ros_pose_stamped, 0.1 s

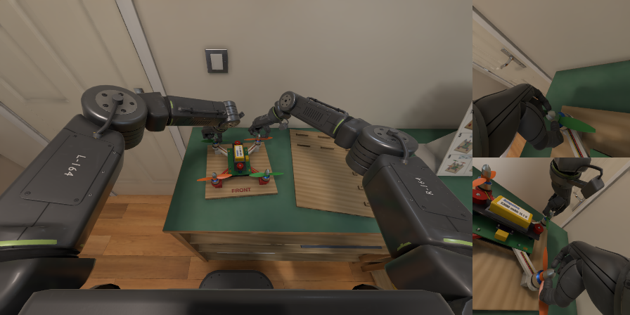R 648 -97 92, 0 0 -100, 33 94 0, 12, tips 14 22 90, 14 56 92, 5 37 62, -8 34 56, -18 32 50. L 631 94 91, 0 0 -100, -63 -77 0, 12, tips 14 -22 91, 14 -57 91, 5 -36 62, -8 -34 56, -18 -33 50. Base. Head 0 50. Camera 132 -1 567, 64 0 -77, 0 -100 0
right_pose: {position: {x: 0.6481, y: -0.0974, z: 0.0924}, orientation: {x: -0.169, y: -0.986, z: 0.000, w: 0.001}}
right_gripper: {position: 0.0117}
right_thumb: {thumb_x: 0.0137, thumb_y: 0.0223, thumb_z: 0.0900}
right_index: {index_x: 0.0144, index_y: 0.0564, index_z: 0.0916}
right_middle: {middle_x: 0.0054, middle_y: 0.0368, middle_z: 0.0625}
right_ring: {ring_x: -0.0084, ring_y: 0.0338, ring_z: 0.0556}
right_little: {little_x: -0.0178, little_y: 0.0324, little_z: 0.0496}
left_pose: {position: {x: 0.6313, y: 0.0941, z: 0.0912}, orientation: {x: -0.942, y: 0.336, z: 0.000, w: 0.001}}
left_gripper: {position: 0.0120}
left_thumb: {thumb_x: 0.0139, thumb_y: -0.0218, thumb_z: 0.0907}
left_index: {index_x: 0.0144, index_y: -0.0566, index_z: 0.0914}
left_middle: {middle_x: 0.0053, middle_y: -0.0360, middle_z: 0.0623}
left_ring: {ring_x: -0.0082, ring_y: -0.0341, ring_z: 0.0556}
left_little: {little_x: -0.0175, little_y: -0.0333, little_z: 0.0499}
base: {forward: 0.0000, left: 0.0000, turn_left: 0.000}
head: {pan: 0.002, tilt: 0.871}

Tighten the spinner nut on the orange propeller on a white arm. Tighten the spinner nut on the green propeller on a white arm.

right_pose: {position: {x: 0.6483, y: -0.0972, z: 0.0924}, orientation: {x: -0.168, y: -0.986, z: 0.001, w: 0.001}}
right_gripper: {position: 0.0113}
right_middle: {middle_x: 0.0055, middle_y: 0.0370, middle_z: 0.0621}
right_ring: {ring_x: -0.0084, ring_y: 0.0341, ring_z: 0.0558}
right_little: {little_x: -0.0174, little_y: 0.0324, little_z: 0.0494}
left_pose: {position: {x: 0.6316, y: 0.0942, z: 0.0908}, orientation: {x: -0.942, y: 0.336, z: 0.000, w: 0.000}}
left_gripper: {position: 0.0121}
left_thumb: {thumb_x: 0.0140, thumb_y: -0.0218, thumb_z: 0.0907}
left_index: {index_x: 0.0144, index_y: -0.0566, index_z: 0.0913}
left_middle: {middle_x: 0.0053, middle_y: -0.0361, middle_z: 0.0624}
left_ring: {ring_x: -0.0083, ring_y: -0.0341, ring_z: 0.0555}
left_little: {little_x: -0.0178, little_y: -0.0333, little_z: 0.0496}
